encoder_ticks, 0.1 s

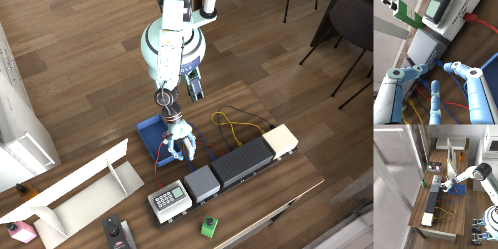R joints 35 32 110 -77 -25 -130, 532 -274 113, 66 -2 -75, -76 -3 -66, 39, tips 0 -26 145, 25 13 146, -25 13 146. Torso joints 280. Base. Camera 967 -532 1190, -44 26 -86, 50 87 0
2442,2411,3303,1171,1769,568,39,0,-26,145,25,13,146,-25,13,146,280,0,0,2048

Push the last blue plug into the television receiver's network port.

2467,2332,3350,1067,1758,660,48,0,-32,146,28,16,146,-28,16,146,280,0,0,2048
